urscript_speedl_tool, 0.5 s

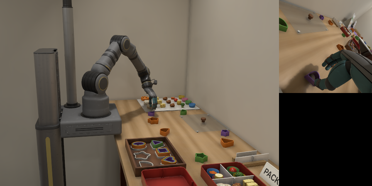R 81 491 1662, 0 100 0, 38 0 -92, 36, tips 13 15 104, 18 63 105, 3 63 105. Base. Camera 547, 0 24 97, 100 -1 0

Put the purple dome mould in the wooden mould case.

speedl(in_tool([-0.001, -0.001, 0.027, 0.00, 0.00, 0.00]), a=5)
rq_move(142)
set_thumb([0.000, 0.000, 0.000])
set_index([0.000, 0.000, 0.000])
set_middle([0.000, 0.000, 0.000])
set_base([0.000, 0.000, 0.000])
